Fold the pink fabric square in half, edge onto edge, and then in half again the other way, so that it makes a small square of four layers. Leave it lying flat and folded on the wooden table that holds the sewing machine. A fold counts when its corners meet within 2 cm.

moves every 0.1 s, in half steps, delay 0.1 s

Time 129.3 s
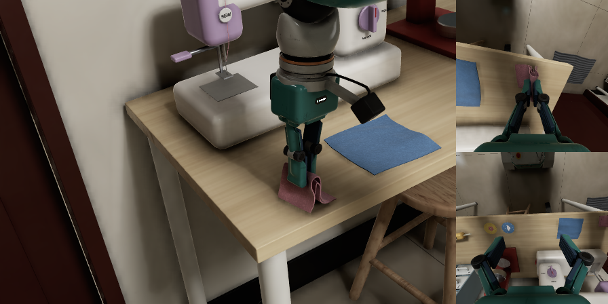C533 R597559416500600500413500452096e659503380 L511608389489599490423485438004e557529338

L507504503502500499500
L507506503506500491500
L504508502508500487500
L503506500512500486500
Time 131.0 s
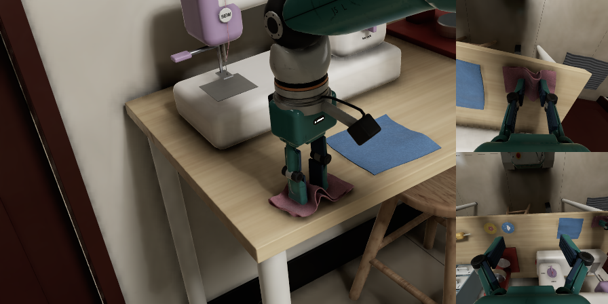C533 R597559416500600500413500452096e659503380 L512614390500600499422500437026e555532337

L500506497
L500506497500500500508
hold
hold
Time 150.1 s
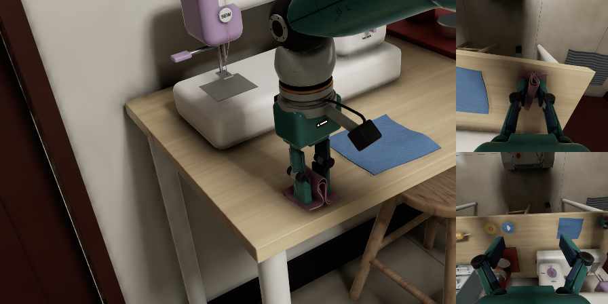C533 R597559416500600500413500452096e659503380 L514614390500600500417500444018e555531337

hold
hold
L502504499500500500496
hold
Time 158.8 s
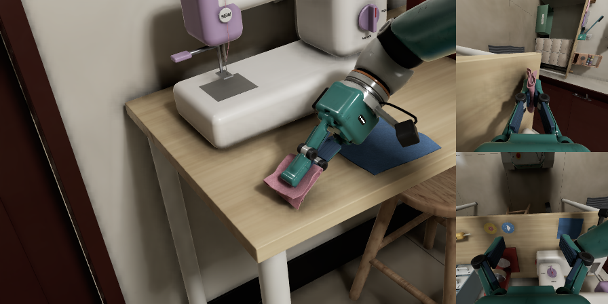C533 R597559416500600500413500452096e659503380 L509611391430552452457415471004e573549358

hold
hold
hold
hold
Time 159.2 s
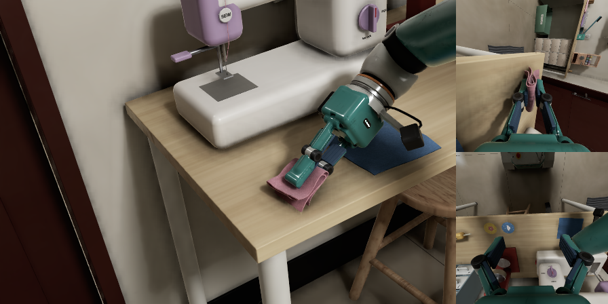C533 R597559416500600500413500452096e659503380 L511613392430551451457414471012e574551359

hold
L500496500505500496514
L499492498511500485500
L498488497517500476524
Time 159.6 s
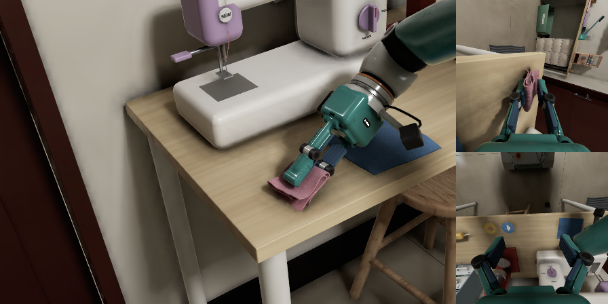C533 R597559416500600500413500452096e659503380 L511612392431554452455416469024e574551359

L496488495519500472500
L498490497519500469522
L500492497521500468500
L503496500521500470510
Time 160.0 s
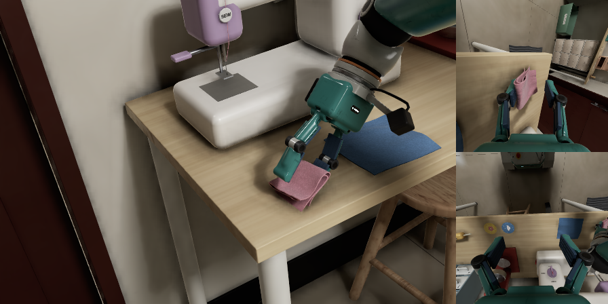C533 R597559416500600500413500452096e659503380 L510611392442571460441430460049e569540354

L507498503519500472500
L514500509519500472500
L519500513519500474500
L526496516515500477500
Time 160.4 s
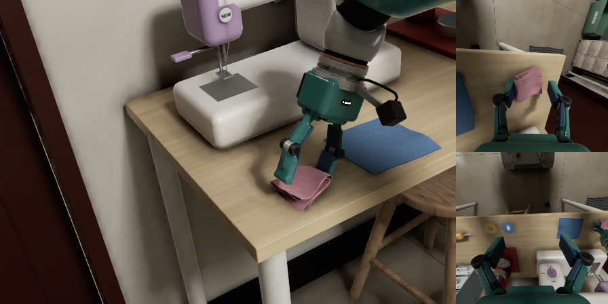C533 R597559416500600500413500452096e659503380 L512611393462589474427454450060e565534349

L530488518515500477500
L525480514516500481504
L511474502515502489500
L501474492516502496512
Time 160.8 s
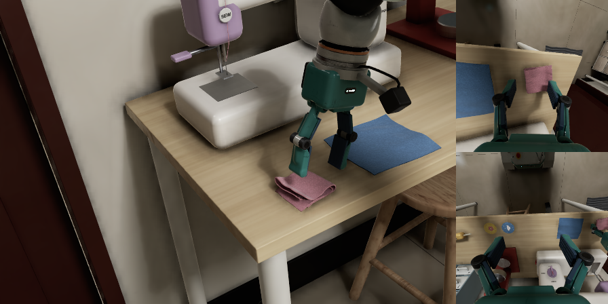C533 R597559416500600500413500452096e659503380 L517609397475596484421471446060e564530346

L497484485523502498500
L494494482527502500511
L495496479529504499500
L495498479529504499511
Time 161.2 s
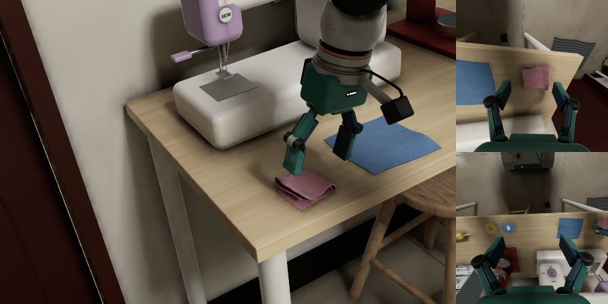C533 R597559416500600500413500452096e659503380 L516606394476597501420481444080e562520337

L496502481529504499500
L494508482529504499509
L494512482529502499500
L497512485523502498504
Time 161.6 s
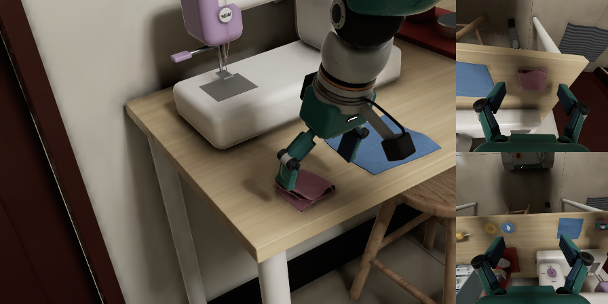C533 R597559416500600500413500452096e659503380 L515608390477595523418494443093e559512326

L499510488516502498500
L498506494510502500500
hold
hold
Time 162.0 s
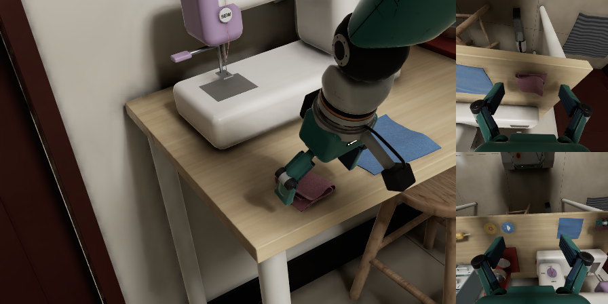C533 R597559416500600500413500452096e659503380 L515610388477592533417500444096e557511321

L502498499
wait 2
L500492500498510501495
L498486501494522502483
L494482502490536503500
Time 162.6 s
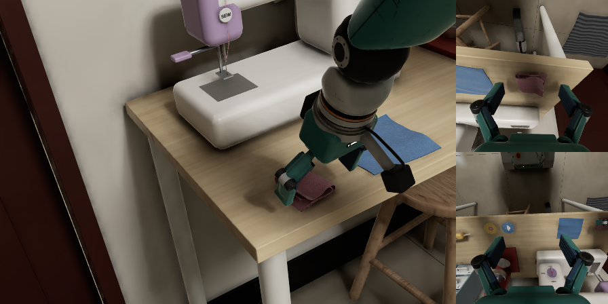C533 R597559416500600500413500452096e659503380 L515610388478592533417500445096e557511321

L495484504485548503473
L494486505482558503500
L494486505481566504477
L492486503481570504500
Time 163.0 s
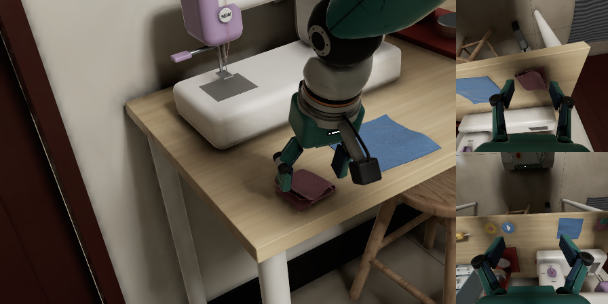C533 R597559416500600500413500452096e659503380 L514607389487595530403494477064e556513322

L492488503481570504474
L491492504481568504500
L491496504479568505489
L492498503479568505500
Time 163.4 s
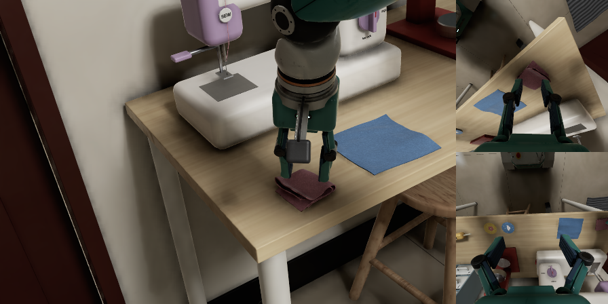C533 R597559416500600500413500452096e659503380 L512605389497598521403492523036e555519327

L492500503481566504500
L492502503484558504500
L494502502485548503500
L496500501490534503500
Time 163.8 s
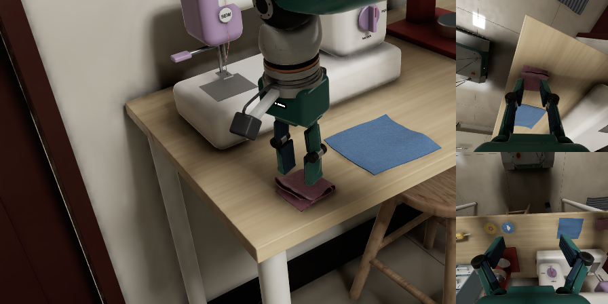C533 R597559416500600500413500452096e659503380 L510606390501600505429497571030e555528335

L497502500494522502500
L499510498498512501500
L499516498
L498520497
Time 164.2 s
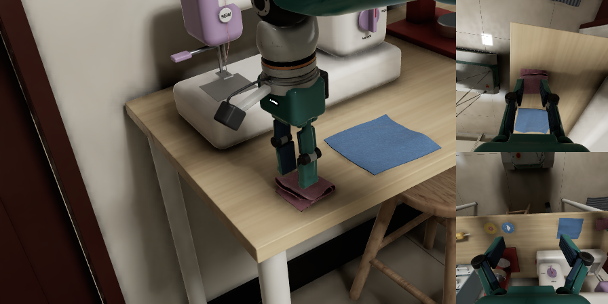C533 R597559416500600500413500452096e659503380 L509607391500600500444500583030e555533338

L495520496
L495520496
L495518496
L498514497
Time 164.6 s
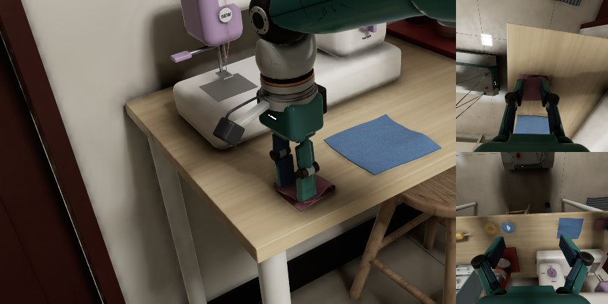C533 R597559416500600500413500452096e659503380 L508612390500600500444500583030e554535338

L498510497
L500512497
L499514498
hold
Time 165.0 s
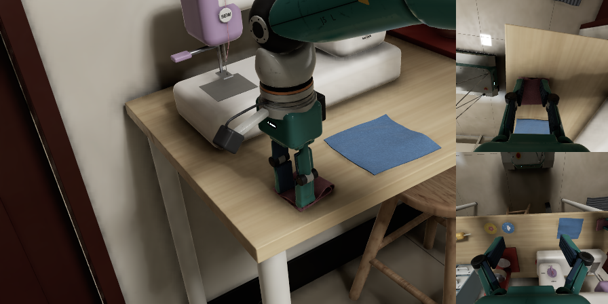C533 R597559416500600500413500452096e659503380 L508614390500600500444499583031e554536338

hold
hold
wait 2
L500504497
L500492497
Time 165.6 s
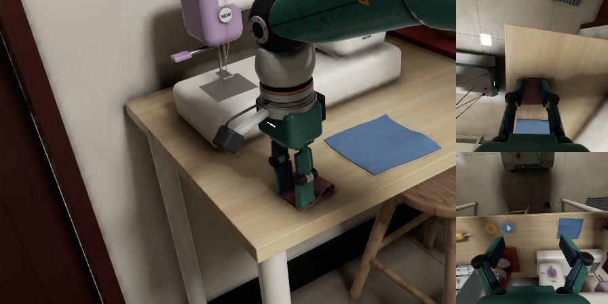C533 R597559416500600500413500452096e659503380 L508614390500600500444499583031e554537338

L499478498
L502464499500496500513
L508462497509472499500
L514474492518446497526
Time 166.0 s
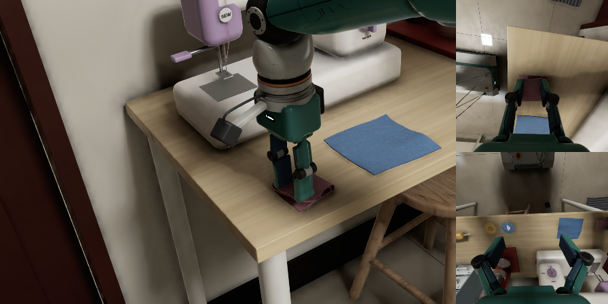C533 R597559416500600500413500452096e659503380 L507611390500600500444500583030e554535337

L515482489521432495500
L516484491523430494533
L516488491524432495500
L515492489522432496521
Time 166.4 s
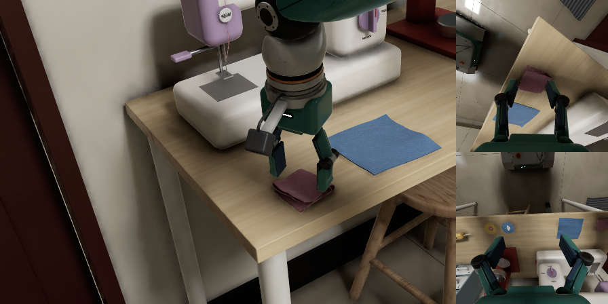C533 R597559416500600500413500452096e659503380 L510607389500599512416493554055e554522329

L515496489521432495500
L514500492521432495521
L514504492522432496500
L515506489522432496500
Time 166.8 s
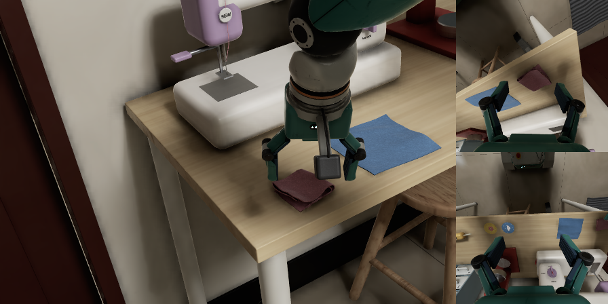C533 R597559416500600500413500452096e659503380 L514606387491596528400491498087e556512321

L513506491519440496500
L510508493516450496500
L509508496512462496500
L505504496509474499500
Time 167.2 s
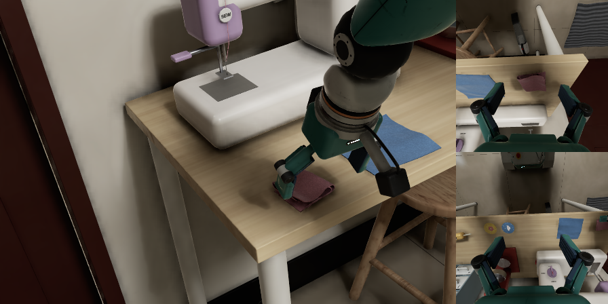C533 R597559416500600500413500452096e659503380 L516608385479591535411497455096e558508318

L503500498504486499500
hold
hold
hold
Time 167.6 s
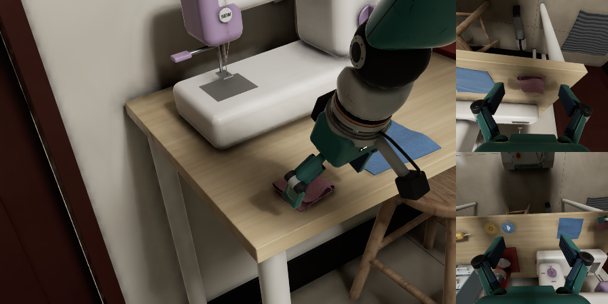C533 R597559416500600500413500452096e659503380 L517609385476590536417500444096e558508318

L496494495500508500500
L492490489502518499500
L488488484502528499500
L486490481500534500500
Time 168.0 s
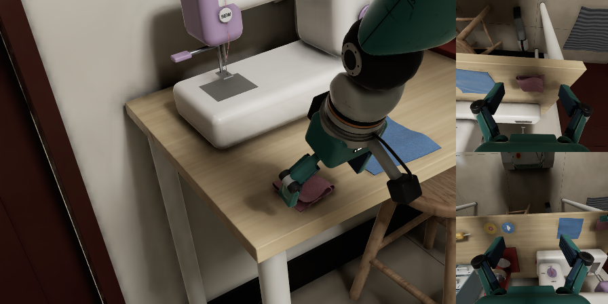C533 R597559416500600500413500452096e659503380 L516608383479590538413501451096e557507316

L484490482501538502500
L480490482503544500500
L477492482503550500500
L475494486503554500500
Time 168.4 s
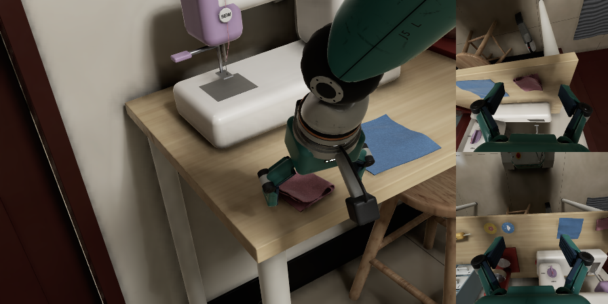C533 R597559416500600500413500452096e659503380 L512606379491590544402501479096e555509312

L472498488503554500500
L470504489503556500500
L470508492503554500500
L472508495501546502500
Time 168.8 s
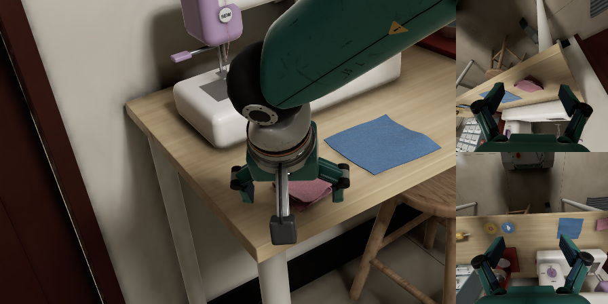C533 R597559416500600500413500452096e659503380 L506607377510589545402501520096e549516311

L476508498501538502500
L483508500500528500500
L488504501500518500500
L496500501
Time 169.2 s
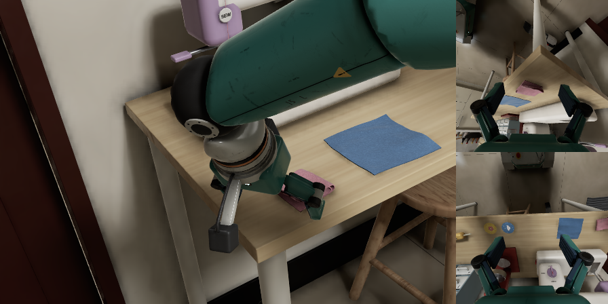C533 R597559416500600500413500452096e659503380 L501609377521589542410500544096e544528315

L499498498
hold
hold
hold
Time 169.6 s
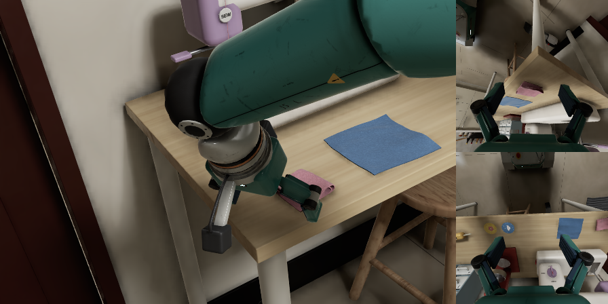C533 R597559416500600500413500452096e659503380 L500609377521589541411500546096e544530316

hold
hold
hold
hold
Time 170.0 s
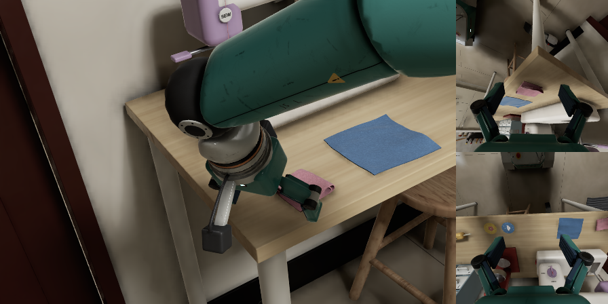C533 R597559416500600500413500452096e659503380 L500609377521589541411500546096e544530316

hold
